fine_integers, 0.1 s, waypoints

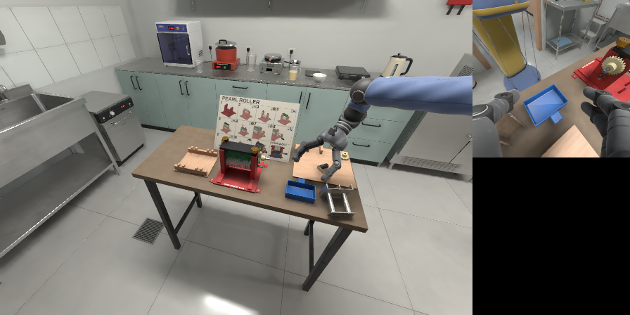R 719 -281 140, -44 60 -67, 80 60 2, 116, tips 0 -70 177, 15 69 178, -15 69 178. Base. Head 2 39. Camera 143 -5 648, 77 3 -63, 4 -100 -1
71861,-28128,14019,-10426,-21075,-4920,11583,0,-6974,17659,1517,6865,17785,-1517,6853,17806,0,0,0,358,6801

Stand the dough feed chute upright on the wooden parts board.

71014,-30664,14362,-8444,-23246,-3115,11567,0,-6947,17650,1517,6875,17768,-1517,6884,17802,1,2,-2,255,6813
